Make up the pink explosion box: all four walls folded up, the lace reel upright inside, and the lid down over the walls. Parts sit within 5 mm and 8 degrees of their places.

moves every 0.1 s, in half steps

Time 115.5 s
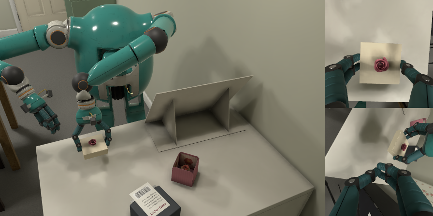C537 R406679449556577469567436463000t500496643i512504646m488504646e316640516 L446687437513594470409500459082t500553646i512454647m488454647e497608492

hold
L543486486500488500500
L588476476500474500500
L617474473500466500500
L626480477502464499500e571476507
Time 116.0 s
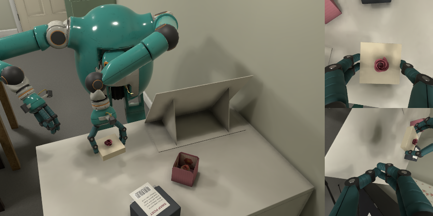C537 R406679449556577469567436463000t500496643i512504646m488504646e316640516 L465683433518595473418499442082t500553646i512454647m488454647e507605493

L629484482502464499500
L629486487502466499500
L631494490502466499500
L631500490500464500500
L631506490500460500500
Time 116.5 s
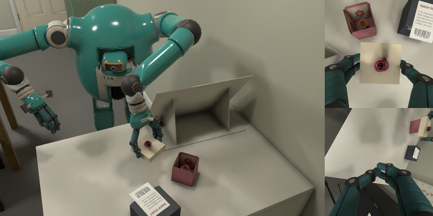C537 R406679449556577469567436463000t500496643i512504646m488504646e316640516 L497681431525595480439500421082t500553646i512454647m488454647e527602497

L627508490502460499500
L605508489502464499500
L573510490502470499500
L540506493500482500500
L514502496500492500500
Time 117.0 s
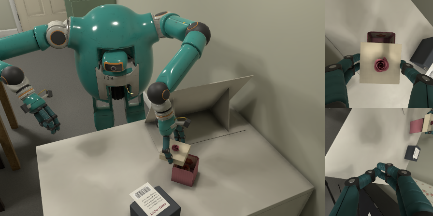C537 R406679449556577469567436463000t500496643i512504646m488504646e316640516 L521683430529595489465500406082t500553646i512454647m488454647e537605499

L502500499499498498500
hold
hold
hold
L535504496481500491500e523480515
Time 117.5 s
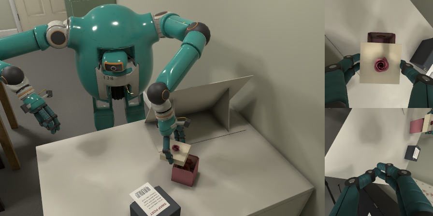C537 R406679449556577469567436463000t500496643i512504646m488504646e316640516 L522683429531594487465499406082t500553646i512454647m488454647e536605499

L563510493464500486500e541472527
L549516497473500490500
L517518497
L502520492
L502506483
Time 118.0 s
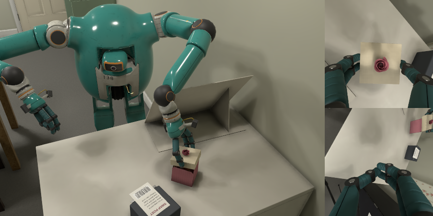C537 R406679449556577469567436463000t500496643i512504646m488504646e316640516 L530687428538589473465487407082t500553646i512454647m488454647e542603502

L502500480
L504502484501500502500
L504504486508500505500
R500500500 L503506489516500507500
L500510493520500507500
